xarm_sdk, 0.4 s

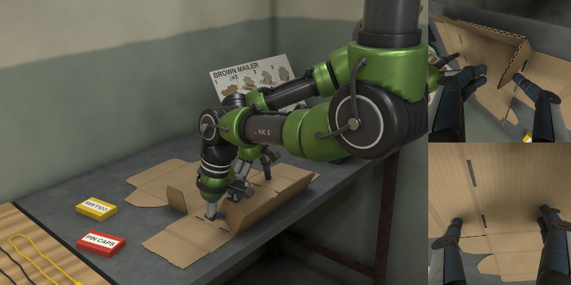R 482 -103 16, 9 0 -100, 10 99 1, 126, tips 0 -76 145, 12 75 146, -12 74 146. L 432 72 63, 19 -56 -80, 9 82 -56, 44, tips 0 31 146, 12 -30 147, -12 -30 147. Base. Camera -101 785 575, 57 -73 -38, -80 -60 -5
right.set_servo_cartesian([482.4, -103.3, 16.2, 179.4, 4.9, 174.2])
right.set_gripper_position(850)
right.move_thumb(0.0, -75.6, 145.2)
right.move_index(11.5, 74.8, 146.0)
right.move_middle(-11.5, 74.3, 146.5)
left.set_servo_cartesian([432.0, 72.5, 62.8, -145.2, 11.8, -177.8])
left.set_gripper_position(297)
left.move_thumb(0.0, 31.5, 146.2)
left.move_index(11.5, -29.6, 146.7)
left.move_middle(-11.5, -29.7, 146.7)
base.move(0.0, 0.0, 0.0)

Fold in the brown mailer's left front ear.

right.set_servo_cartesian([479.8, -104.6, 6.8, 180.1, 4.9, 174.3])
right.set_gripper_position(797)
right.move_thumb(0.0, -68.4, 147.8)
right.move_index(11.5, 64.7, 149.5)
right.move_middle(-11.5, 73.6, 146.8)
left.set_servo_cartesian([396.0, 31.0, 59.8, -145.0, 8.8, -185.7])
left.set_gripper_position(292)
left.move_thumb(0.0, 30.5, 145.2)
left.move_index(11.5, -29.4, 146.8)
left.move_middle(-11.5, -30.0, 146.8)
base.move(0.0, -0.1, 0.0)
